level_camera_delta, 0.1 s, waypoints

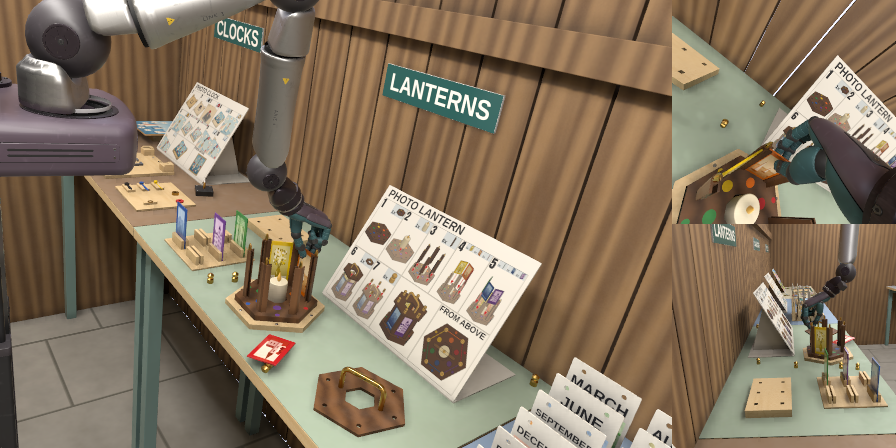R 16 519 1109, 8 100 4, 80 -9 59, 1, tips 15 40 125, 24 56 125, 7 56 126, -10 41 62, -20 36 59. Base. Camera 646, 6 37 93, 99 -16 0

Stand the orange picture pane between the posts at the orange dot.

R500500500500500500507t500494499i501507500m500507500r500500500l501500500 B500501500
